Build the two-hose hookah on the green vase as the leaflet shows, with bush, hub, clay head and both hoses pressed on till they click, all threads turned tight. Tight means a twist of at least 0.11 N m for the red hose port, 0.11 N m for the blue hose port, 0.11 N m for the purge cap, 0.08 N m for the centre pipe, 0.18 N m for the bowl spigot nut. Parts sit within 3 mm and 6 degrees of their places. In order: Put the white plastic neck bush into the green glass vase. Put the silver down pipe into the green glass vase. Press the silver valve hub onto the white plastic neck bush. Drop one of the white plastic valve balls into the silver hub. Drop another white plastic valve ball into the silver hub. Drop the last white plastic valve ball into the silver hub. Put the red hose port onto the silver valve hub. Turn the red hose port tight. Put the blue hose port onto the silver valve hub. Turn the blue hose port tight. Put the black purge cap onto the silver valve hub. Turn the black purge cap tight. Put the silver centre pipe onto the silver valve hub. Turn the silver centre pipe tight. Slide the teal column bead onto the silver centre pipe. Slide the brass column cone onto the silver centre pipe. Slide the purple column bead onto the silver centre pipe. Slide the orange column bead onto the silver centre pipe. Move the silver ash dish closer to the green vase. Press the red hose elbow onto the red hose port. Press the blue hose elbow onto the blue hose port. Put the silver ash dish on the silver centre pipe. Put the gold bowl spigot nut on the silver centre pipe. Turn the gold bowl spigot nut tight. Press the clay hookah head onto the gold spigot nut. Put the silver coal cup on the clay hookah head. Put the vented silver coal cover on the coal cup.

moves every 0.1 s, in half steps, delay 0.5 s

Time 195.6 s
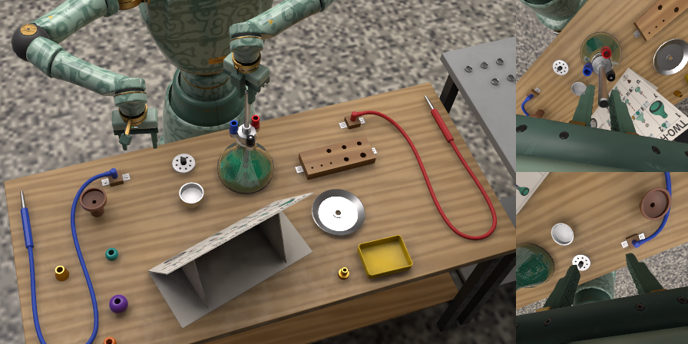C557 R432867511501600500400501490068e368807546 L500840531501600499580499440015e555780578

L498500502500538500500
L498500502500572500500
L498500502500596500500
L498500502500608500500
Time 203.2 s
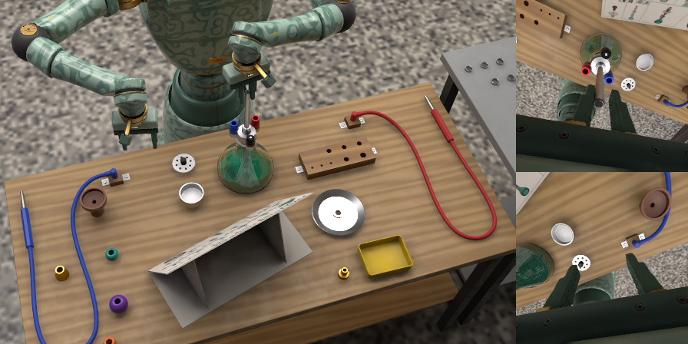C557 R432867511501600500400501490068e368807546 L500841531500600500422499437022e559800572

L500498500500392500500
L500498502500400500500
L500498502498416500500
L500498502500450500500
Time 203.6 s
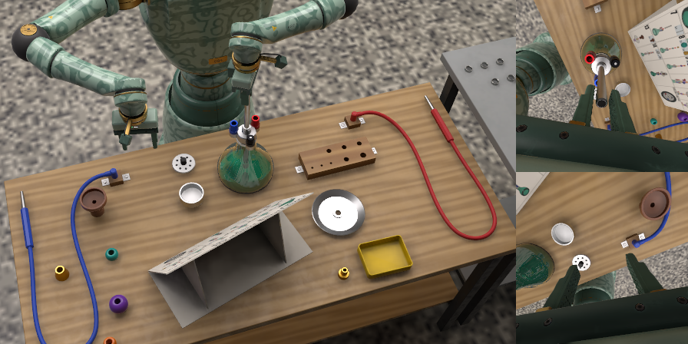C557 R432867511501600500400501490068e368807546 L500841531500600499498499400022e559789575

L500498502500484500492
hold
L500498502500500502494
hold
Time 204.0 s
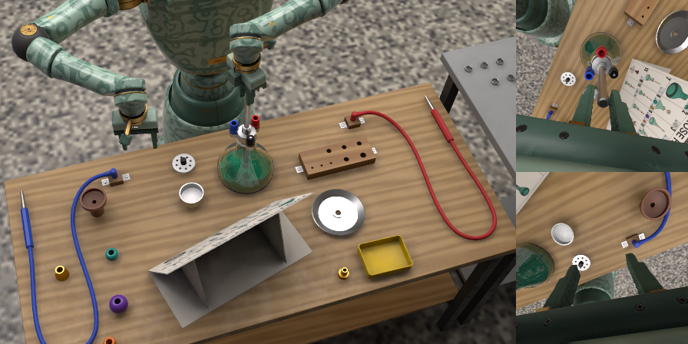C557 R432867511501600500400501490068e368807546 L500841531500600499570499428022e556780578

L498498502500506500494
L498500502500532498500
L498500502500566500500
L498500502500592500500
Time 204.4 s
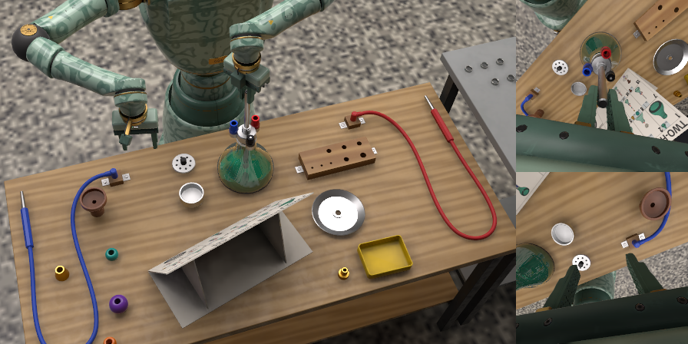C557 R432867511501600500400501490068e368807546 L500840531500600500580499439014e556779578

L498500502500606500500
L498500500500610500500
L498500500500612500500
L498500500500612500500
